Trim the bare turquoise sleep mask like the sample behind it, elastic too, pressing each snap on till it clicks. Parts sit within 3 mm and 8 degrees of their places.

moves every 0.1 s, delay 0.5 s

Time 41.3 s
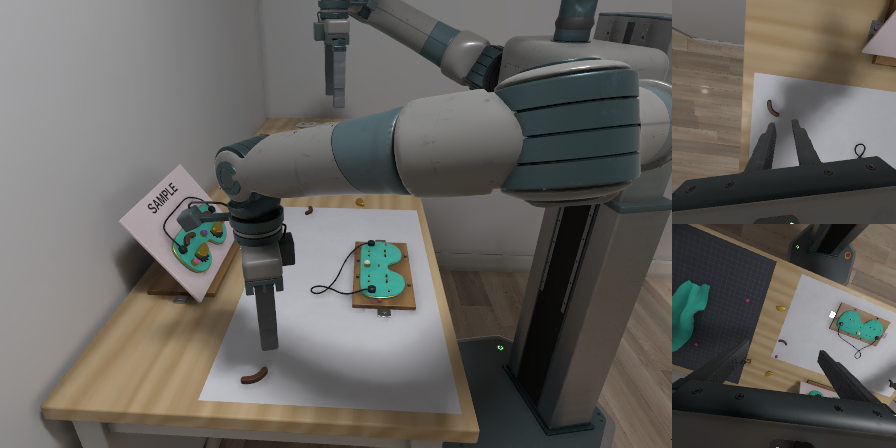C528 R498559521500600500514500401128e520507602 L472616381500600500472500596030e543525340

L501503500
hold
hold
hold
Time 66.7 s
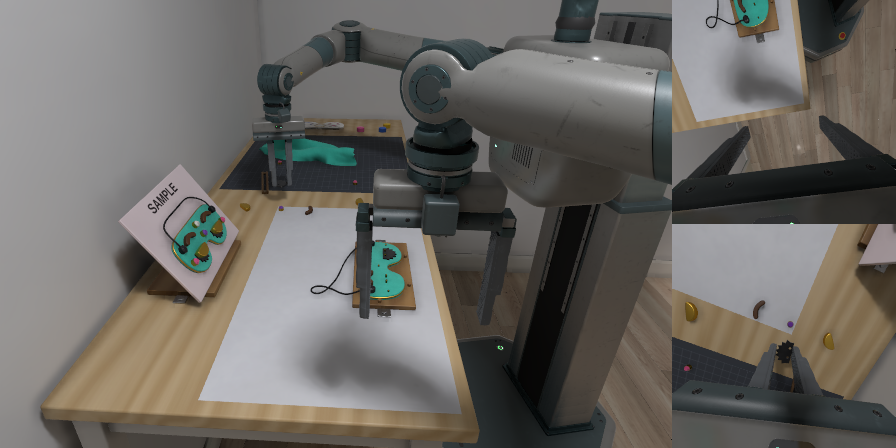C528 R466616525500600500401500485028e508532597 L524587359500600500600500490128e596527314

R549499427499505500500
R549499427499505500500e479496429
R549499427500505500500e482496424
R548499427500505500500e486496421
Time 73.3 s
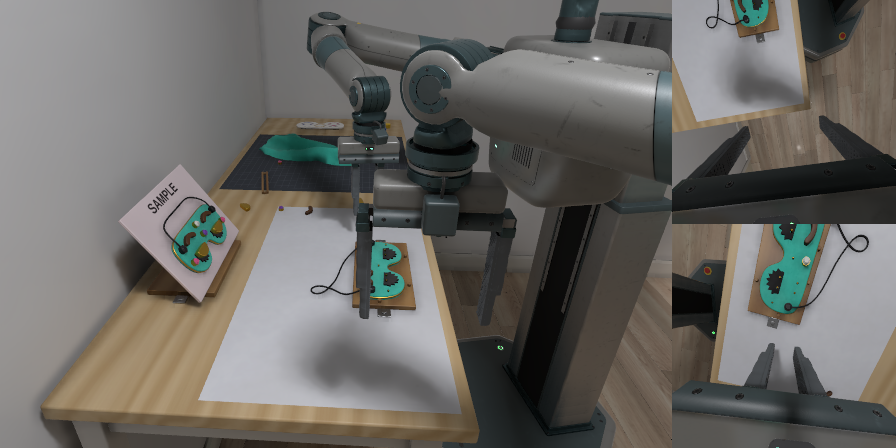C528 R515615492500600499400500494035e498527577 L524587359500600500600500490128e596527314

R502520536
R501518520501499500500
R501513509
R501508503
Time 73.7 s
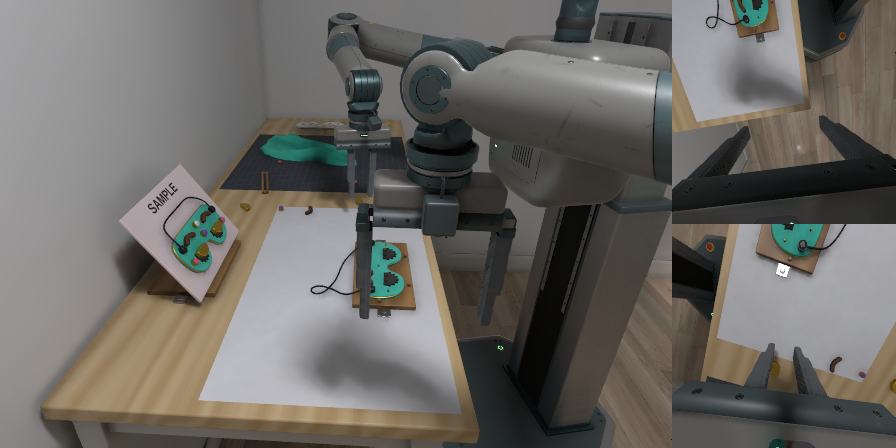C528 R514617518500600499401500488035e514530604 L524587359500600500600500490128e596527314

R501504501500500500500
hold
hold
hold
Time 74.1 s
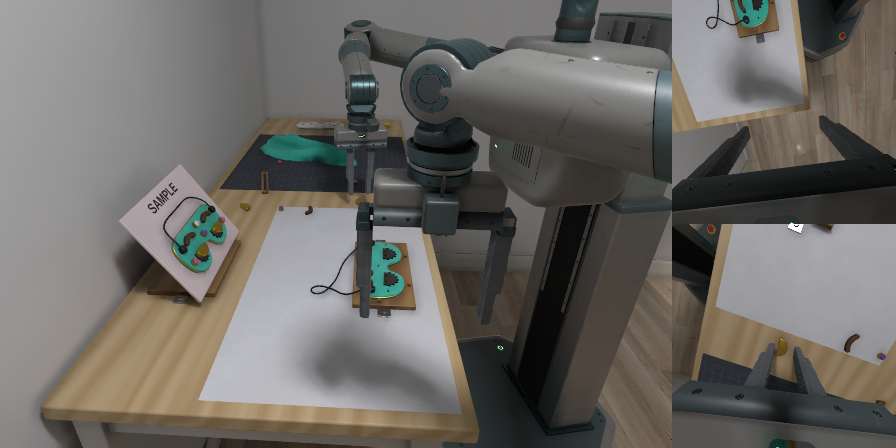C528 R514622529500600500401500486035e520534612 L524587360500600500600500490128e596527314

hold
hold
hold
R501500499
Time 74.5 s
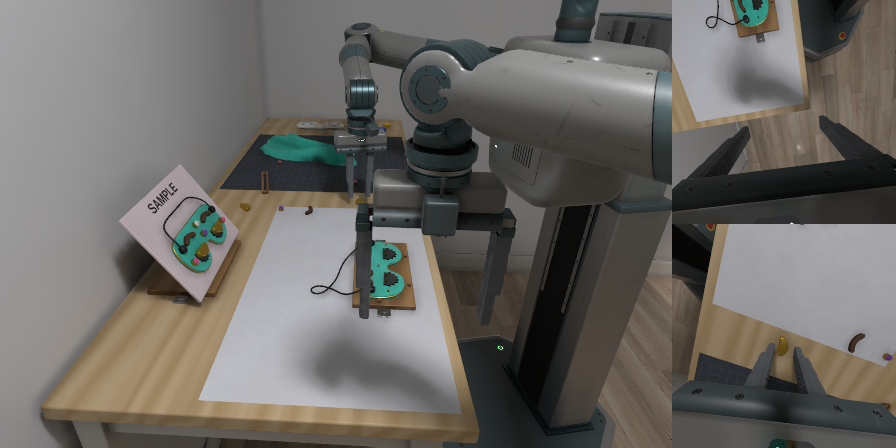C528 R515624530500600500401500486035e520536612 L524587359500600500600500490128e596527314

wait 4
R501490491500494500495
R502481480500487500500
R503474459500474500500e469476460
R504474440500463500500e457474440
R505482425500454500500e449478420
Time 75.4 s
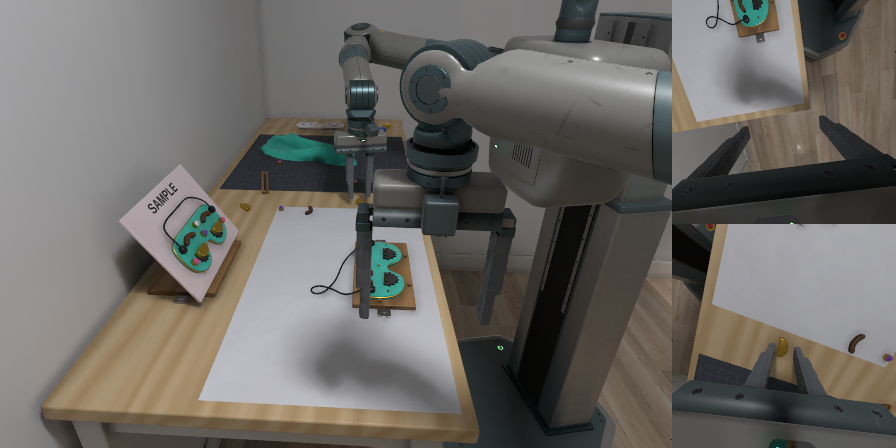C528 R515624530500600500401500486035e520536612 L524587359500600500600500490128e596527314

R506489417500450500500e449487409
R506496414499447500500e456492404
R507498413499447500500 L501499501
R507499415499447500500
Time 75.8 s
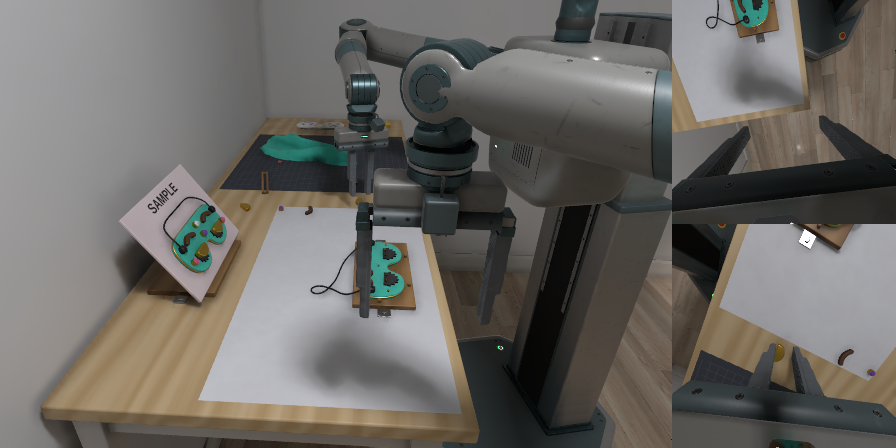C528 R515618519500600500407500464030e512530601 L524587360500600500600500490128e596527315

R507499419499450500500
R506501434499459500500
R504503451499470500500e492505450
R503505472499482500500
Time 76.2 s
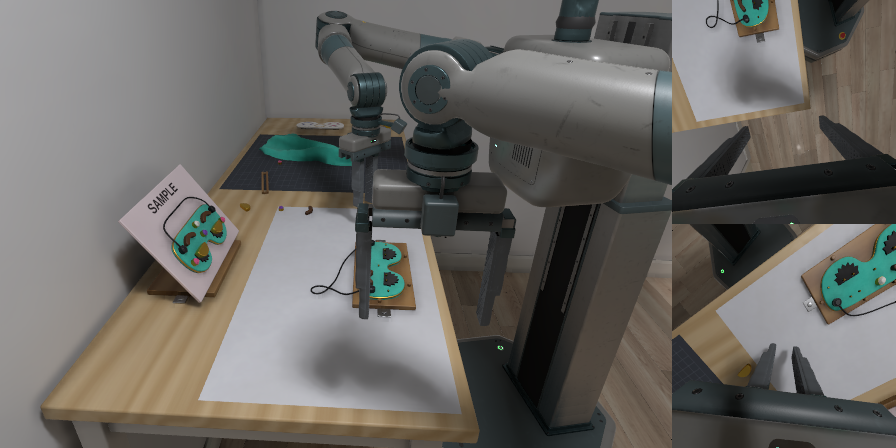C528 R516616493500600501440501420030e497526572 L524587359500600500600500490128e596527314

R502507487
R501507496
R501505500
hold
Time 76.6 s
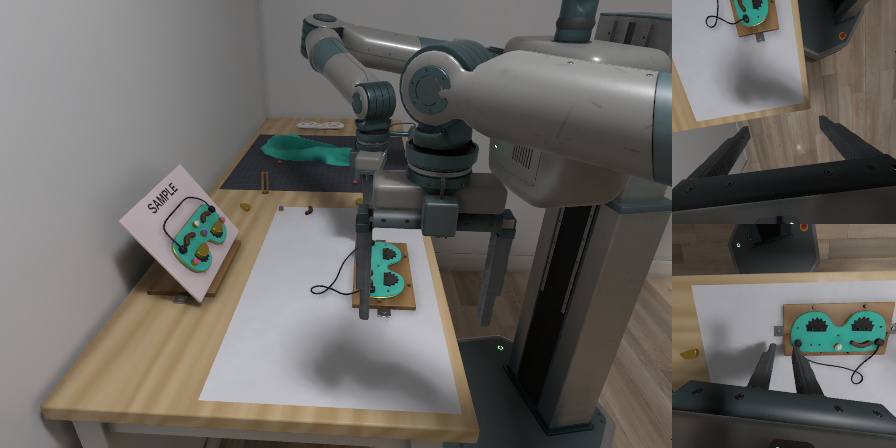C528 R518616470501600501484501401030e491527547 L524587359500600500600500490128e596527315

R501501501
hold
hold
hold
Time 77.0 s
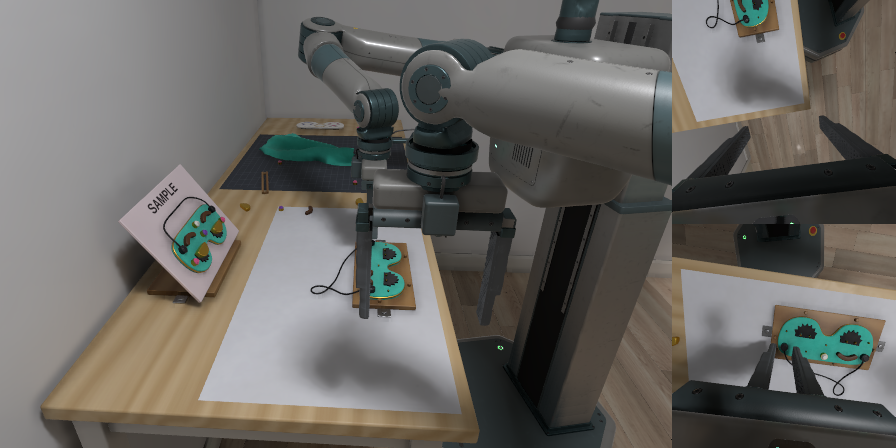C528 R518618466501600500492500400030e491529543 L524587359500600500600500490128e596527315

hold
hold
hold
R501499502
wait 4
R501501501499491500500
R501503501499483500500
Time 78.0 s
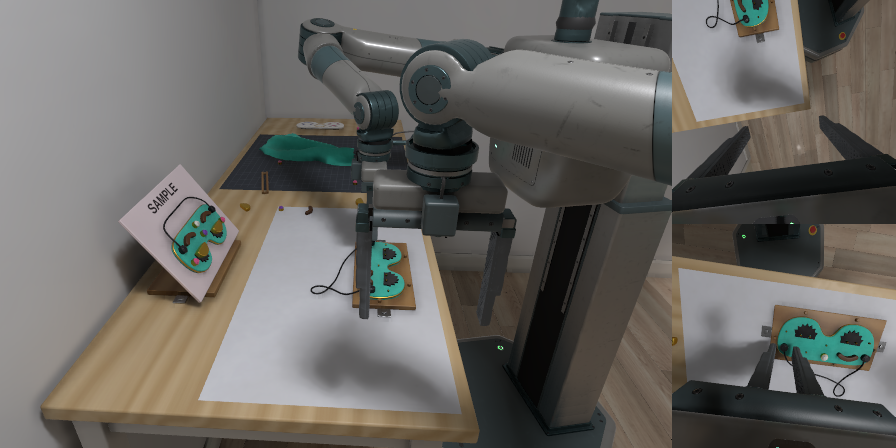C528 R518619466501600500492500400030e491529544 L524587359500600500600500490128e596527314

R501506500499480500500
R501508500500483500500
R501510500500489501500
R501510501
R501509501
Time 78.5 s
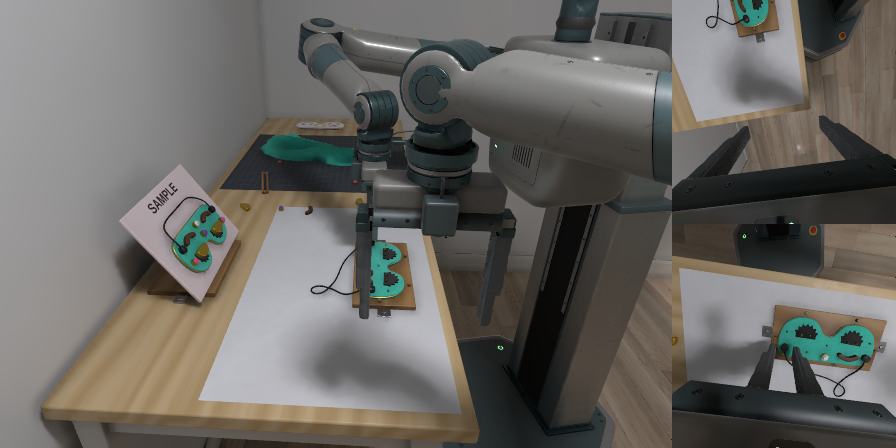C528 R518619466501600500496500400030e490529544 L524587359500600500600500490128e596527315

R501506501500499500470
hold
hold
hold
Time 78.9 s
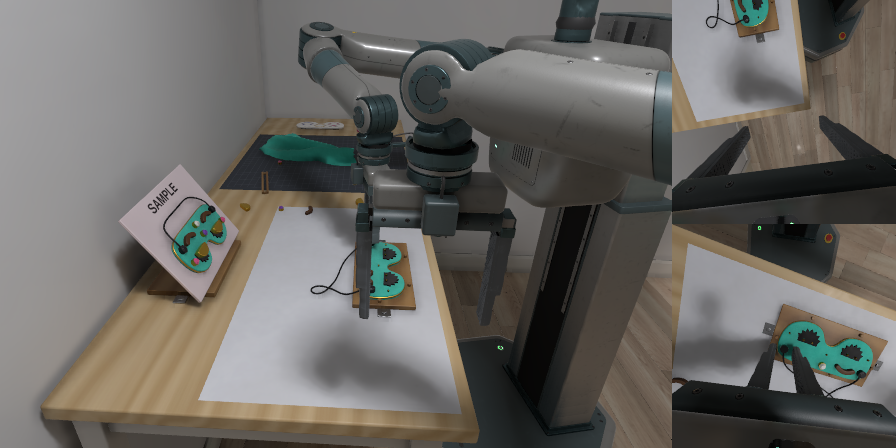C528 R518621466501600500513500401030e490531543 L524587359500600500600500490128e596527315

hold
hold
R500496501
R500493501
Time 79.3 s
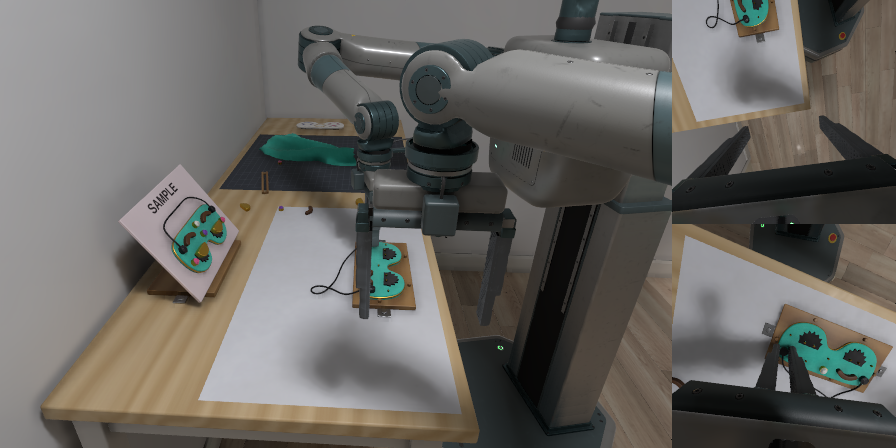C528 R518624466500600500515500401015e490533543 L524587359500600500600500490128e596527315

R500492501
hold
hold
R501499501
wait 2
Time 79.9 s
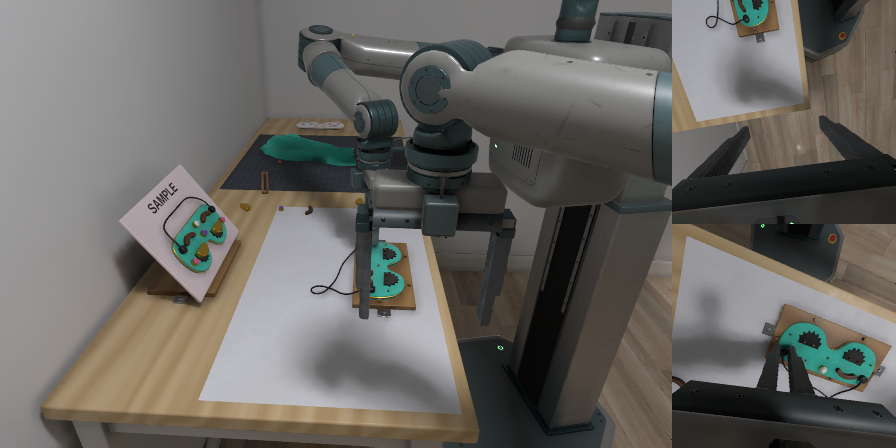C528 R518622466500600500515500401015e490532543 L524587359500600500600500490128e596527315

R501490501
R501480501500501500500e502484503
R500472502500506500500
R499469502500513500500
R497470503500526500500
R494473505500538500500
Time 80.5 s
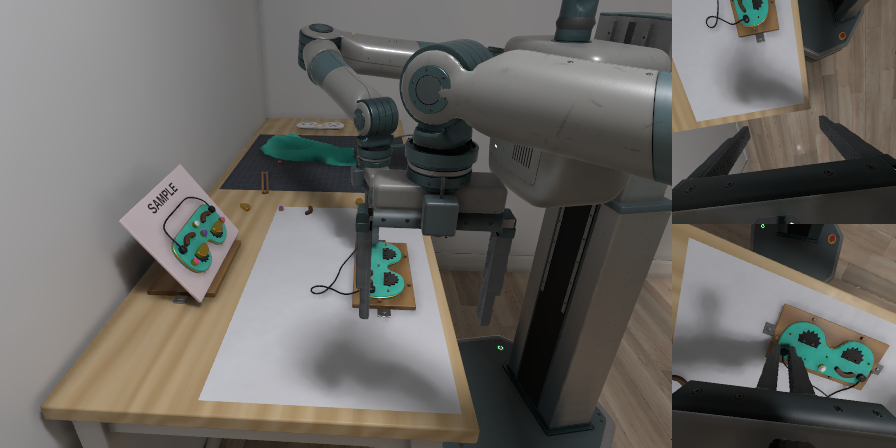C528 R518621466500600500515500401015e490532543 L524587359500600500600500490128e596527315

R491481506500548500500e504483510
R490489507500553500500e504486509
R488495508500556500500e503490510
R487498509500557500500e503493510
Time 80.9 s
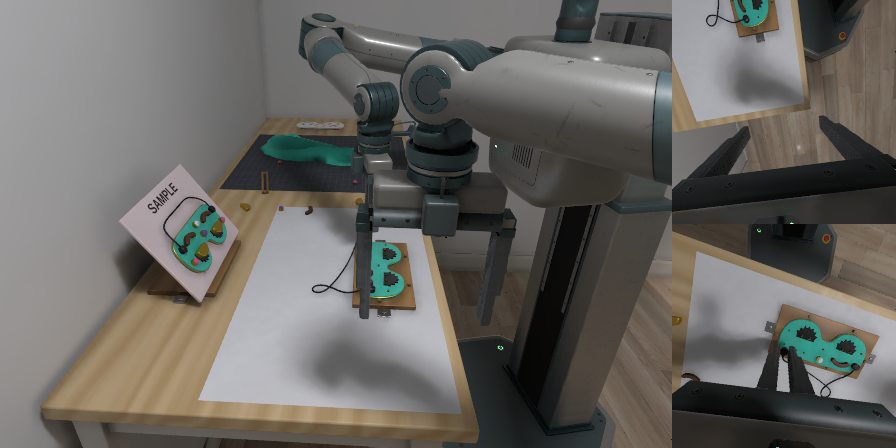C528 R518614466500600500507500400015e491526544 L524587359500600500600500490128e596527315

R485499510500557500500e503495511
R484499510500557500500e503495511
R483499510500557500500e503495512
R483499510500557500500e503495511
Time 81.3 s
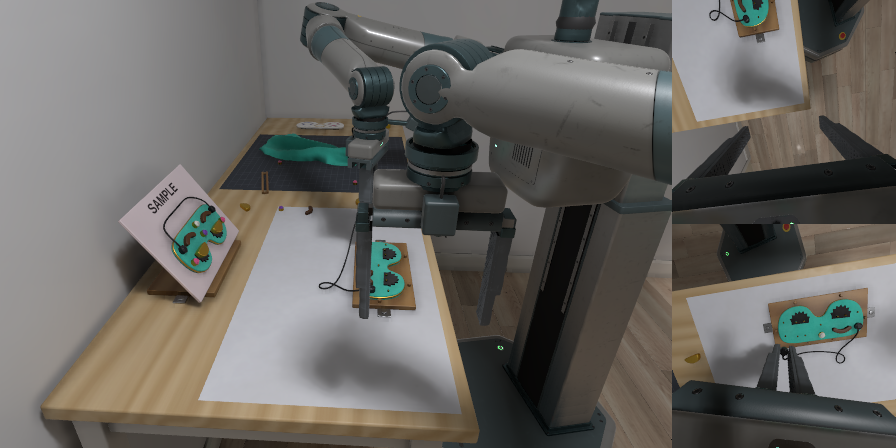C528 R515608468500600500457500410015e492520547 L524587359500600500600500490128e596527315

R483499511500557500500e503495511
R482499511500557500500e503495511
R482499512500557500500e503496511
R481500512500557501500e503495510
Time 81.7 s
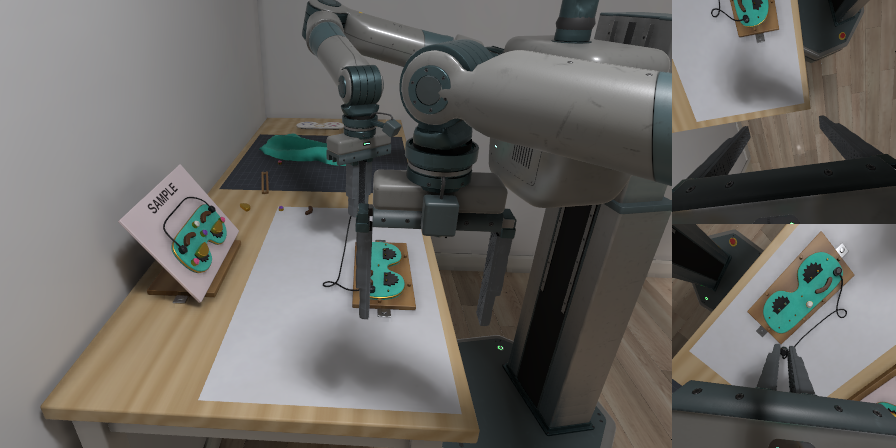C528 R509608471500600500409500459015e494518552 L524587359500600500600500490128e596527315

R480499512500557501500e504494509
R480500512500557500500e504494509
R480499512500557500500
R480499512500557500500
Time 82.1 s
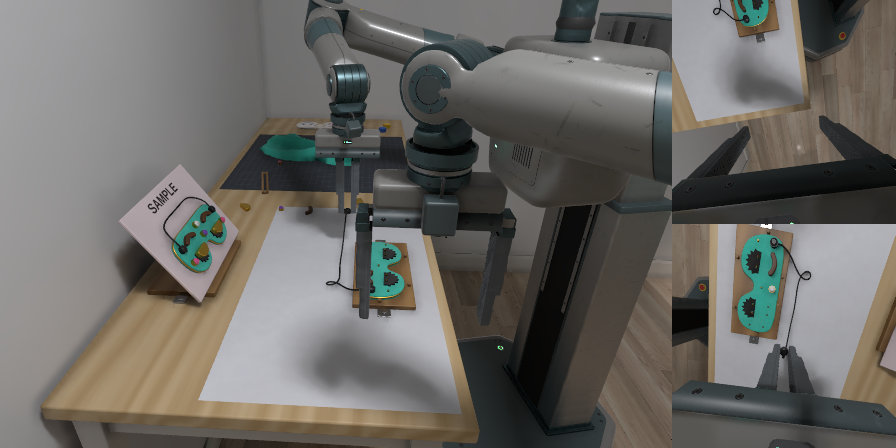C528 R503608474501600500402501520015e495516556 L524587359500600500600500490128e596527314

R479499513500557500500
R478499513500557500500
R478499514500557500500e504493506
R478500513501557500500e503494504
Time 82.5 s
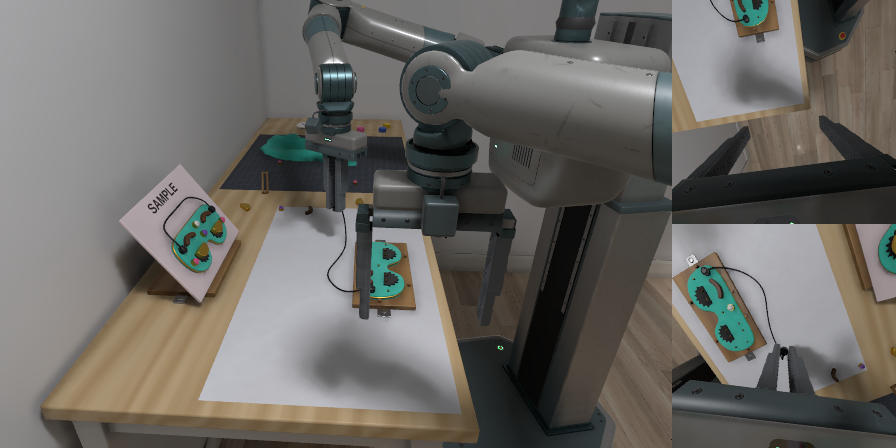C528 R498608477500600500427500568015e496514558 L524587359500600500600500490128e596527314

R478506513501557500500e501498503
R478513513500557500500e499504501
R478520514500555501500e498506501
R479524513500552501500e497509500
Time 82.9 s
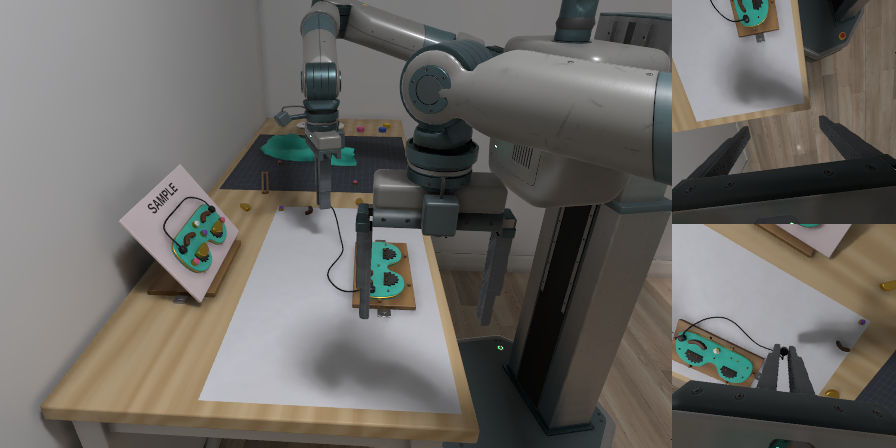C528 R491608481501600499481501598015e497513561 L524587359500600500600500490128e596527314

R483527511500543500500e496512498
R487526508500532500500
R492519505500520500500
hold
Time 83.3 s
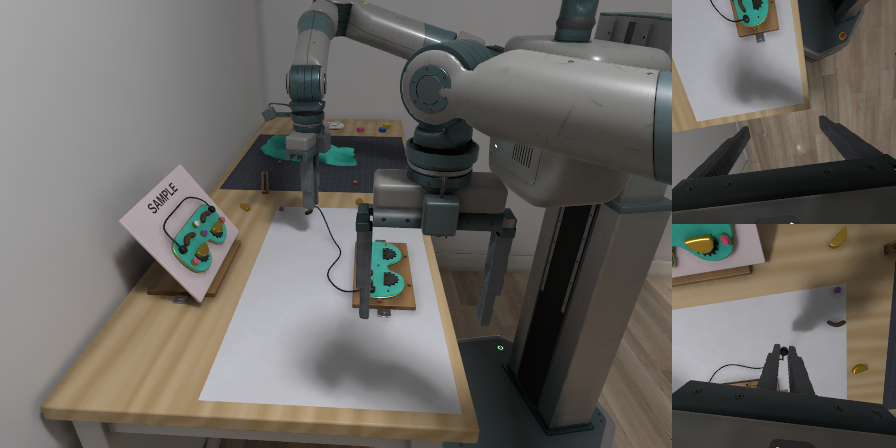C528 R483611485501600500549500587015e498512563 L524587359500600500600500490128e596527314

hold
hold
hold
hold
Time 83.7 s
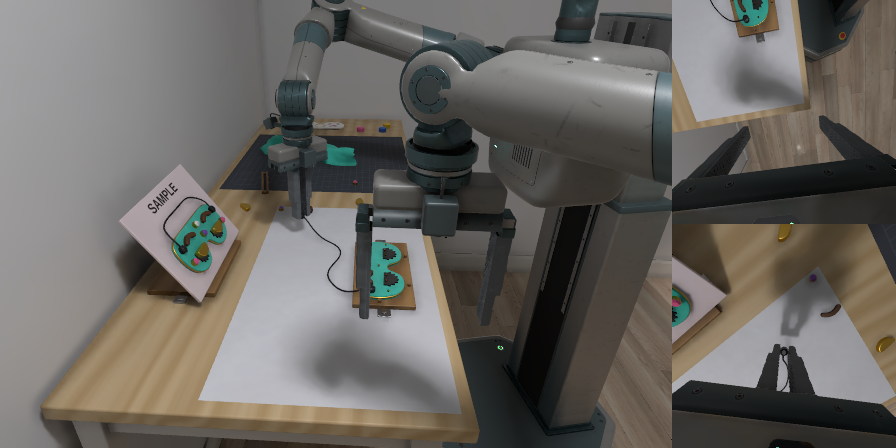C528 R478619488501600500579500561015e497515563 L524587359500600500600500490128e596527314

R501508501
R501517501
R501521501
R501519501
R501514501
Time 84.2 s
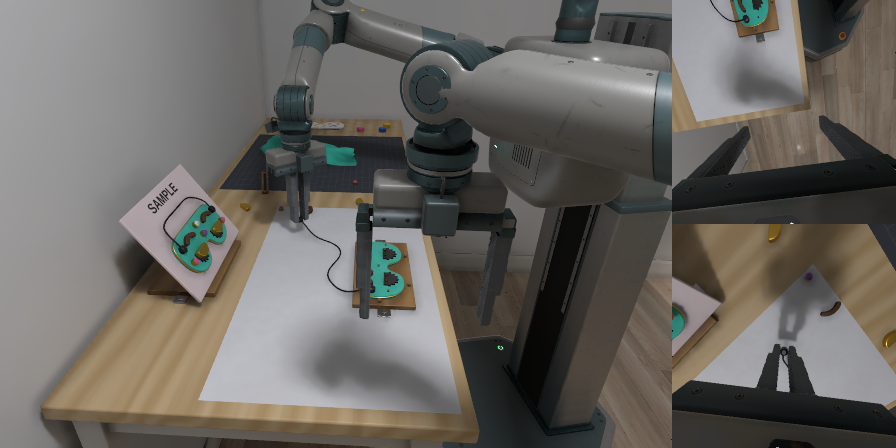C528 R477620488500600500582500558015e496516563 L524587359500600500600500490128e596527314

R501509501
hold
hold
R501500501
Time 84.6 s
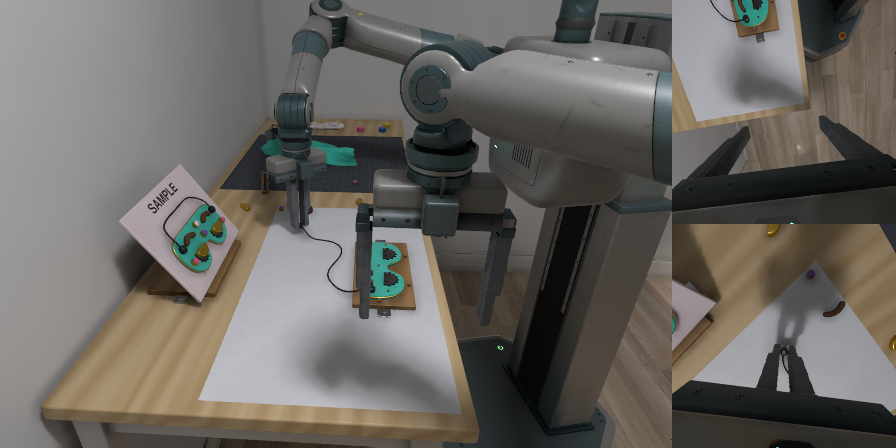C528 R477626488501600500582500558015e495519562 L524587359500600500600500490128e596527314

hold
hold
R501499501500500500510
R501499501500500500507
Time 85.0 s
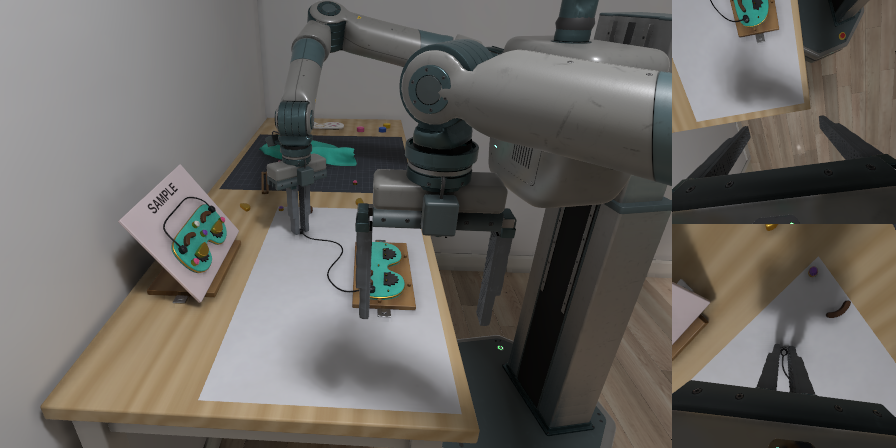C528 R477628488500600500581500558015e495521562 L524587359500600500600500490128e596527314

hold
hold
R501496501
R501490501
R501484501500496500500
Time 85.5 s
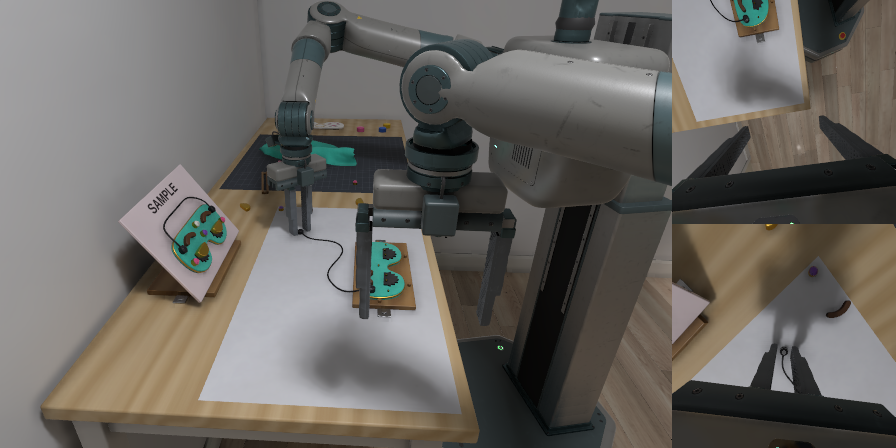C528 R477629488500600500581500558022e495521562 L524587359500600500600500490128e596527314

R501479501500490500500
R501481501500479500508
R501487501500466500500
R501494501499455500500e500503503
R500498501499447500500
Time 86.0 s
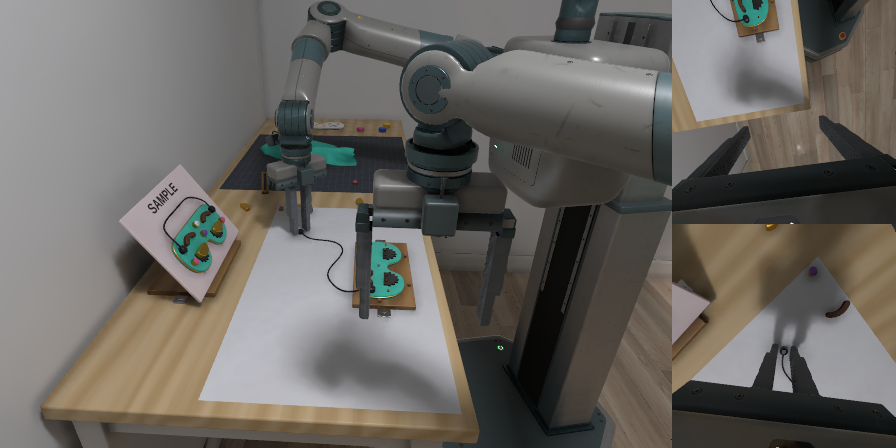C528 R477627488500600500581500558022e495520562 L524587359500600500600500490128e596527314

R500499501499443500500
R501499501500441501500
R501499501500440501500
R501499501500440501500e498509501
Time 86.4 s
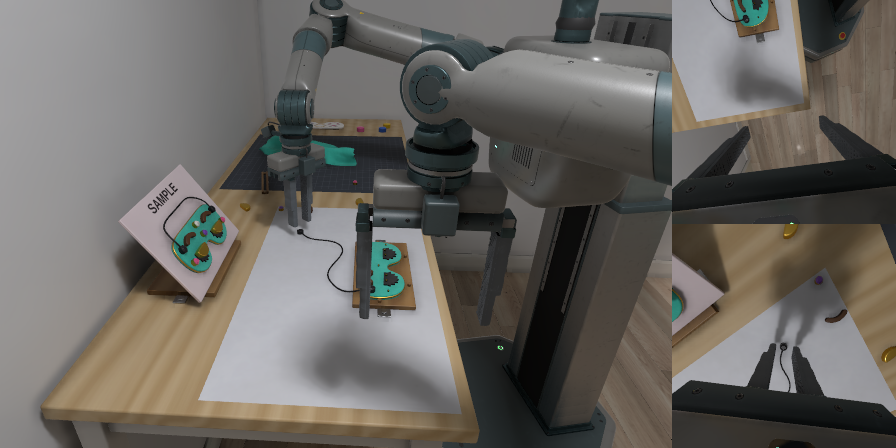C528 R477622488500600500569500572030e496518563 L524587359500600500600500490128e596527314

R501499501500440500500
R501500501499440500500
R500500501499440500500e499507502
R500499501499439500500
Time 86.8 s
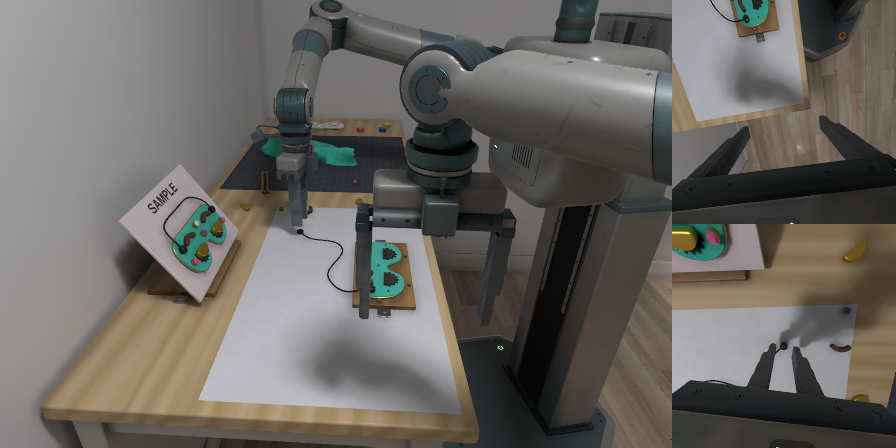C528 R477622488501600500517500599030e496520564 L524587359500600500600500490128e596527314

R500499501500439500500
R501499501500440500500
R501500501500440500500e499507502
R501499501499440500500
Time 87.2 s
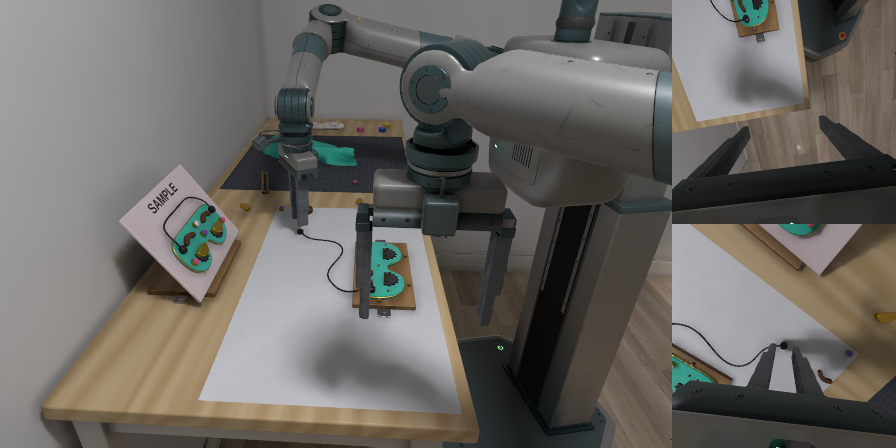C528 R477622488500600500446500584030e495523566 L524587359500600500600500490128e596527314

R501499501499441500500
R501499501500442501500e499505500
R501499501500449501500
R501499501500460500500
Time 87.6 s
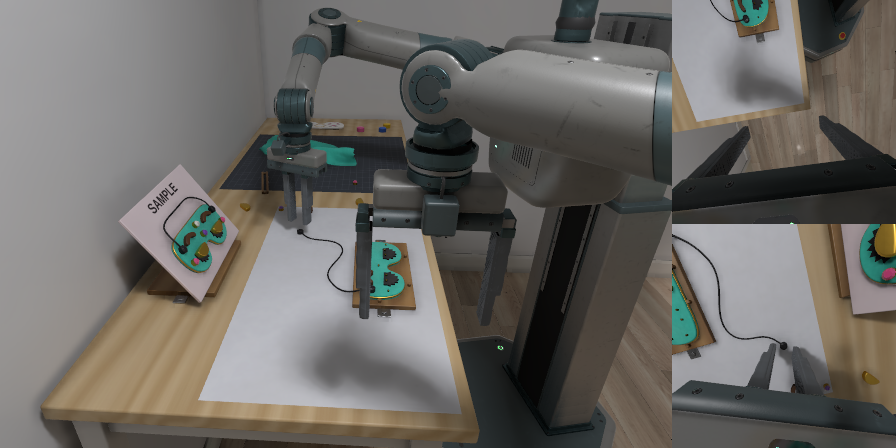C528 R477622488501600500406500533030e495525566 L524587359500600500600500490128e596527314

R501501501500473500500
R501505501
R501507501
R501506501
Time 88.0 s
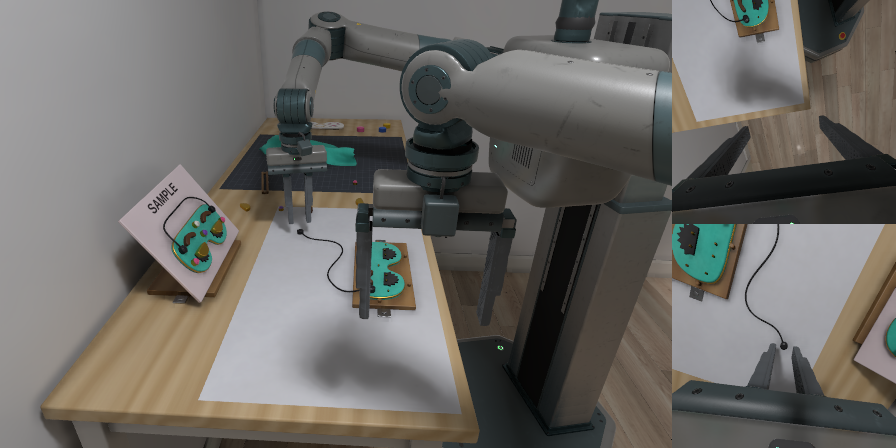C528 R477622488500600500405500469030e495527567 L524587359500600500600500490128e596527314

hold
hold
hold
hold
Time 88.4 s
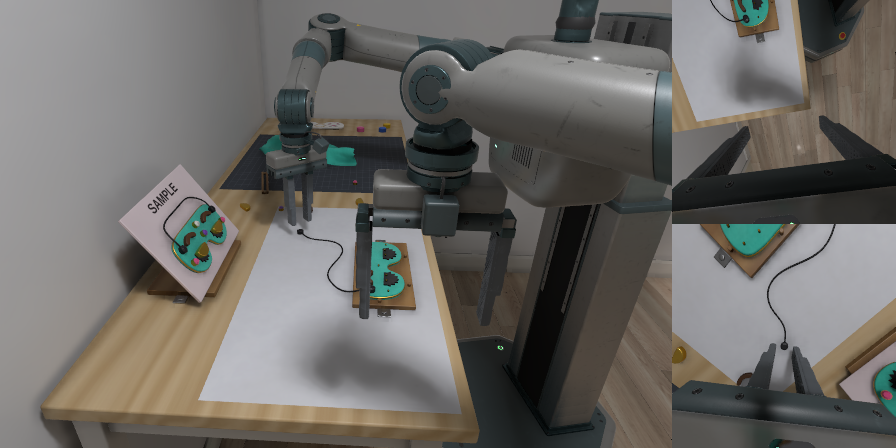C528 R477623488500600500418500443030e495528567 L524587359500600500600500490128e596527314

R501504500500499500500
R501509499500498500500
R501512499
R501512500
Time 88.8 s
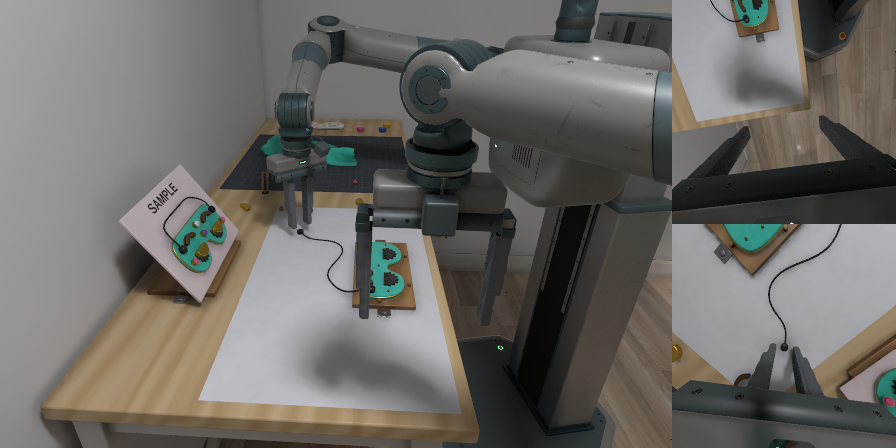C528 R477624488500600500418500442030e495529567 L524587359500600500600500490128e596527314

R501509501
R501506501
R501503501
hold
hold
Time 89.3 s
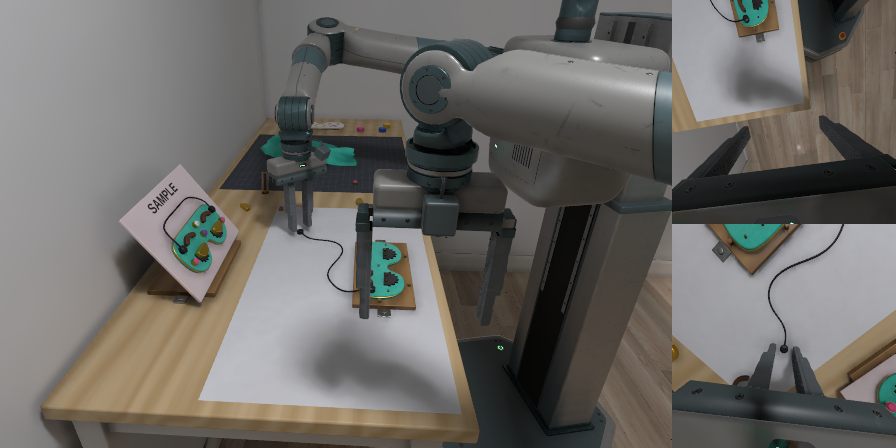C528 R477627488500600500419500441030e494531566 L524587359500600500600500490128e596527314

R501500501499499500470
hold
hold
R500499501500500500500
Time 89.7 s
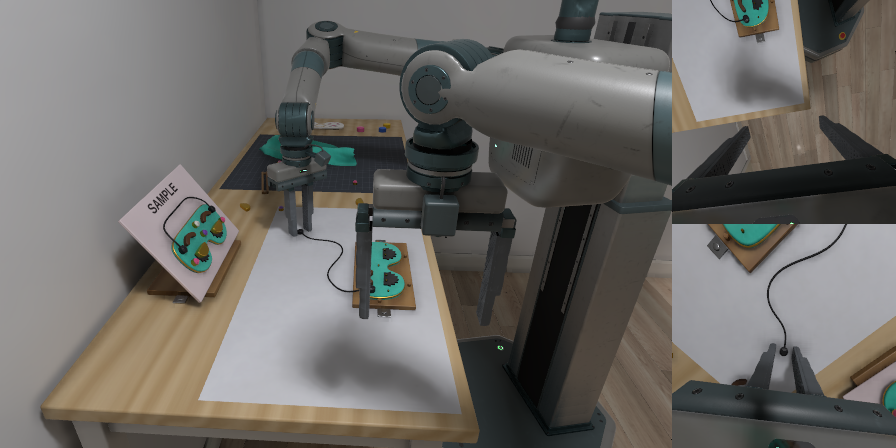C528 R477629488500600500419500441030e494532566 L524587359500600500600500490128e596527314

hold
hold
R501499501
hold
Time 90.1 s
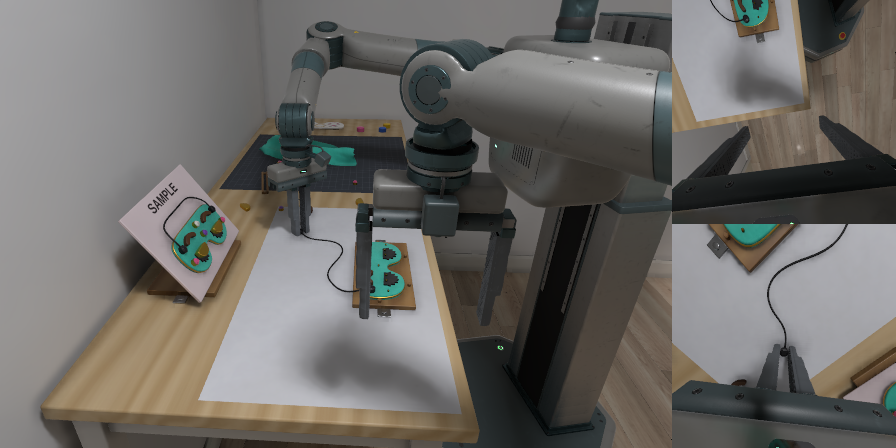C528 R478629488500600500420500440015e494532567 L524587359500600500600500490128e596527314

hold
R501493501
R501486501500501500500
R504478499500506500500e502485499
R509473497500513500500
R517470493500525500500
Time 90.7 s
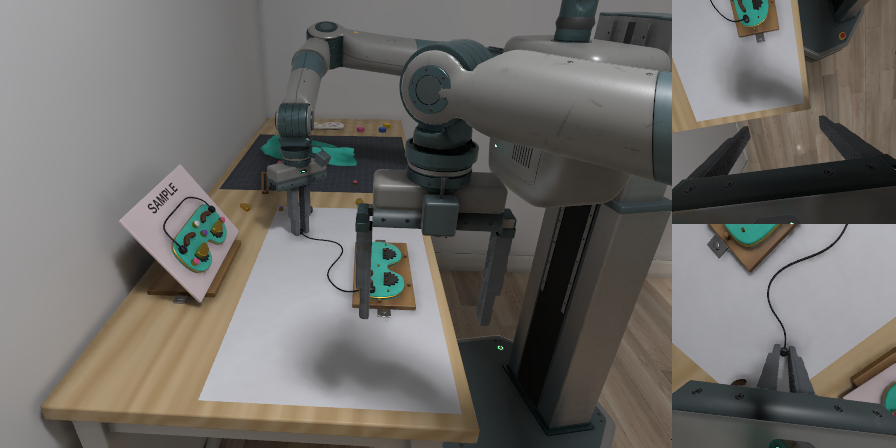C528 R477629488500600500420500440015e494532566 L524587359500600500600500490128e596527314

R524469489500537500500
R530477486500546500500
R532486484500551500500e500481484
R535494483500554499500
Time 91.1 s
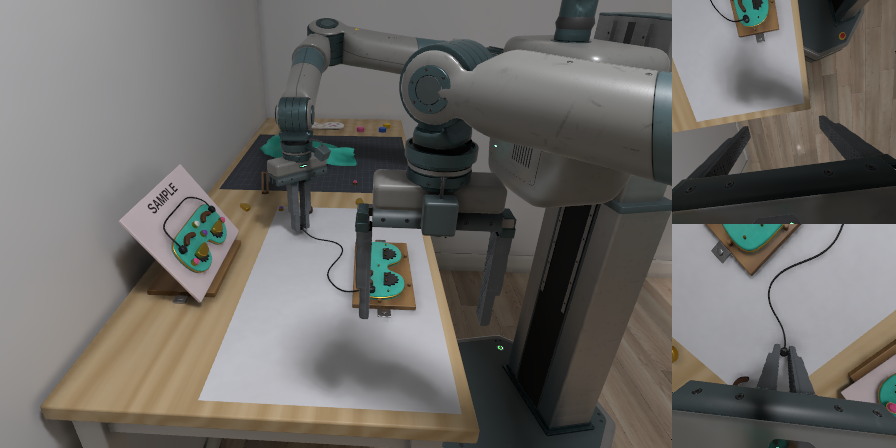C528 R478625488500600500418500443015e494530567 L524587359500600500600500490128e596527314

R535497483500555499500
R535499483500556499500
R535499483500556500500
R535499483500556500500e499487474
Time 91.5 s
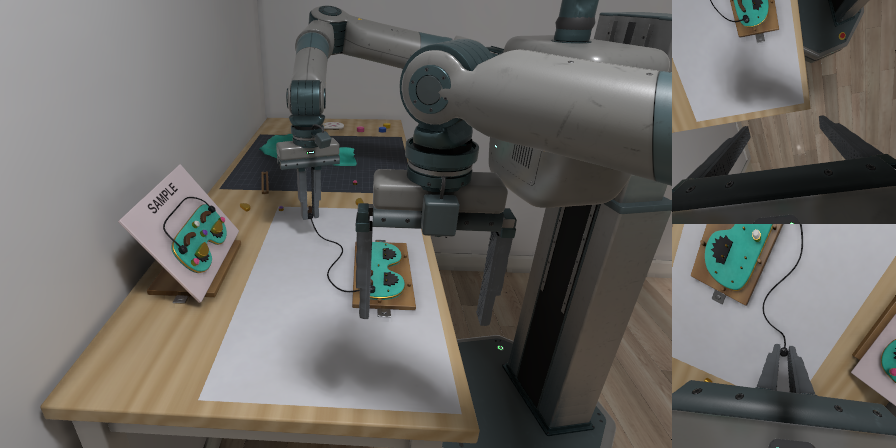C528 R486616483500600500401500486015e495522564 L524587359500600500600500490128e596527314

R535499483500555500500
R535499484500555499500
R535500484500555499500
R534499484500554499500
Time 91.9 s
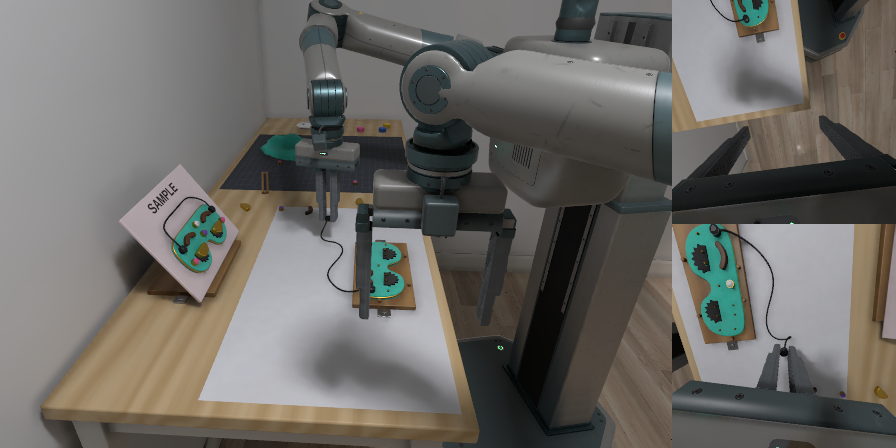C528 R497616477500600500411500545015e495518557 L524587359500600500600500490128e596527314

R532500485500551500500e501489470
R527504488500542500500
R520509491500531500500
R512512495500519500500
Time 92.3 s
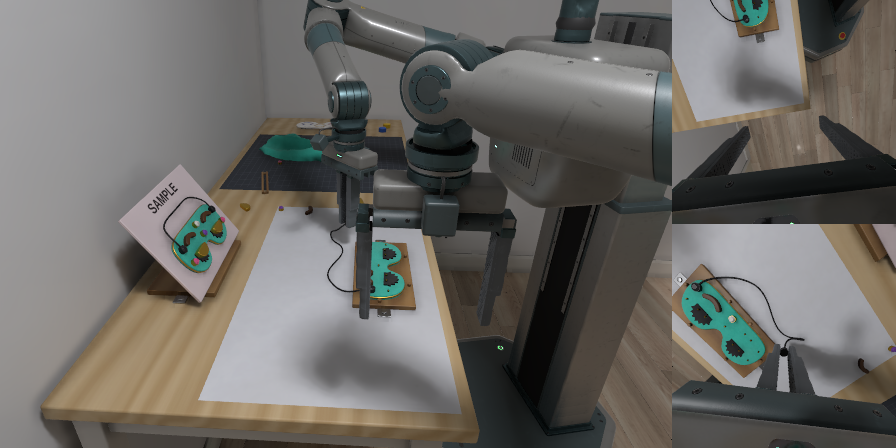C528 R508615472500600500452500588015e495514549 L524587359500600500600500490128e596527315

R506512498
R503509500
R502506501
hold
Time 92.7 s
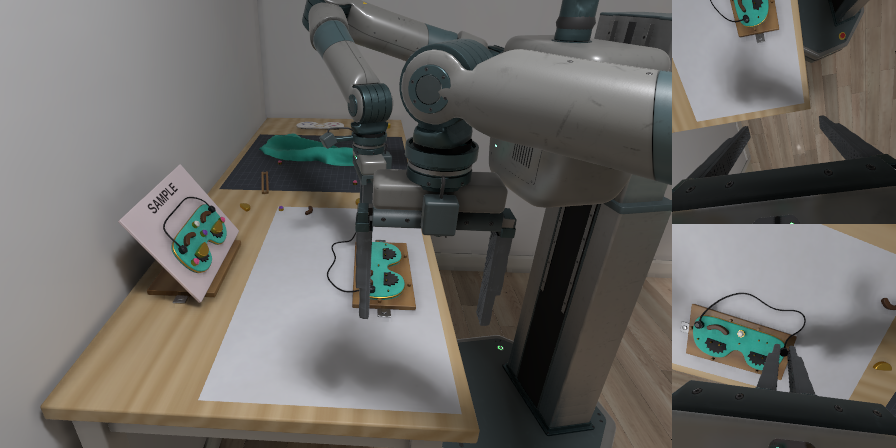C528 R516616468500600500495500600015e495511542 L524587359500600500600500490128e596527315

hold
hold
hold
R500503500
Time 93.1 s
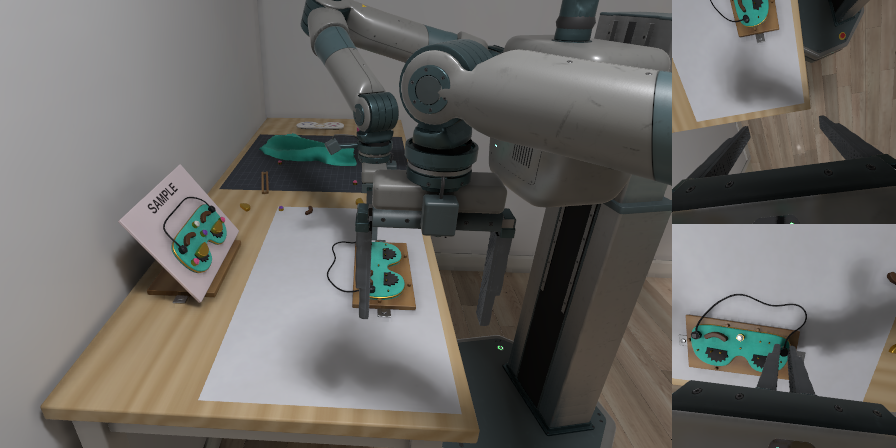C528 R518620467500600500507500600015e494513538 L524587359500600500600500490128e596527315

R500506500500499500500
R500508500
R500507500
R501506501
R501505501
R501506501
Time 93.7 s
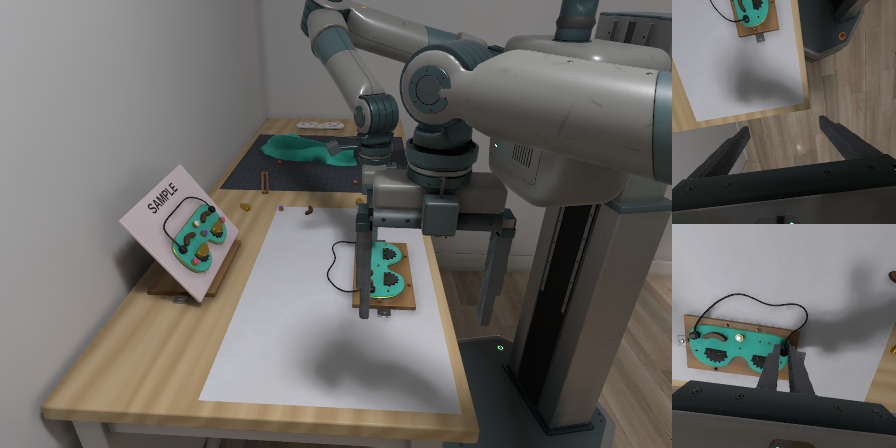C528 R518621466500600500507500600015e494514537 L524587359500600500600500490128e596527314

R501507501
R501508501
R501510501
R501511501
